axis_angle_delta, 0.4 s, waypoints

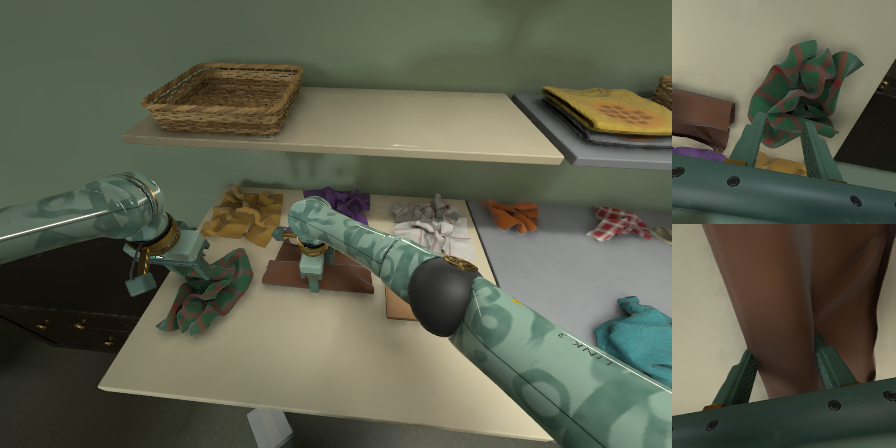R 498 93 835, -1 0 -100, 100 1 -1, 59. L 403 317 964, 15 -1 -99, 0 100 -1, 40. Base. Head 6 46. Camera 136 8 1406, 69 7 -72, 10 -100 0

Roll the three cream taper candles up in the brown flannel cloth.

right rotation: 0.37 -0.84 -0.40 0.2; gripper: 5.4
left position: -0.1 0.0 0.0; rotation: 0.29 -0.96 0.00 0.8
base: 0.0 0.0 0.0
